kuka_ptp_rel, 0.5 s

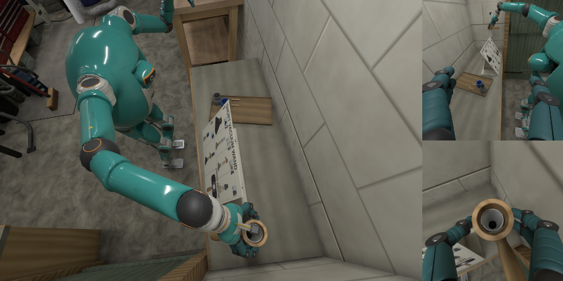R joints 100 91 -87 46 -72 61 -99, 574 -704 1112, 56 -19 -81, -27 -96 3, 59, tips 0 -39 145, 12 38 147, -12 38 146. L joints 37 47 43 126 -58 99 -108, 319 247 1196, 23 -92 -32, -97 -21 -11, 126, tips 0 75 145, 12 -74 147, -12 -74 147. Torso joints 465. Base. Camera 507 -706 1697, -7 44 -89, 100 -1 -8

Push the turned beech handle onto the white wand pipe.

R: PTP_REL {A1 -1.27, A2 -1.30, A3 0.00, A4 -1.60, A5 0.59, A6 -0.24, A7 -0.69}
R: GRIP(44.3)
